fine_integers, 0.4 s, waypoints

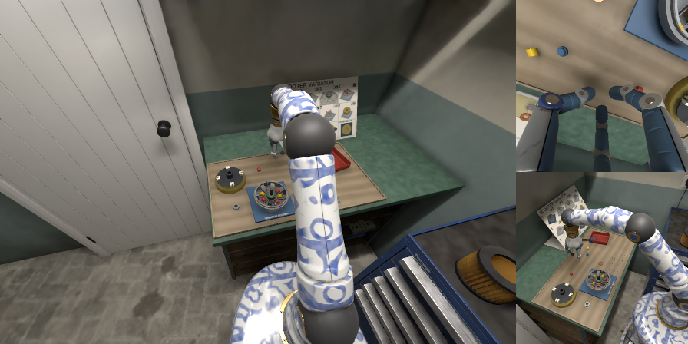R 628 -32 101, 4 -4 -100, 4 100 -4, 23, tips 0 -19 146, 17 10 147, -17 9 147. Base. Head -8 47. Camera 19 140 644, 68 -10 -73, -14 -99 0
62817,-3219,10082,574,30952,-559,2293,0,-1904,14642,1719,970,14673,-1720,943,14672,0,0,0,-1426,8137

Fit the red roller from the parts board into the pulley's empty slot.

62003,4847,9443,593,31439,-87,2318,0,-1963,14658,1735,967,14669,-1717,898,14627,5,-9,0,-1442,8143
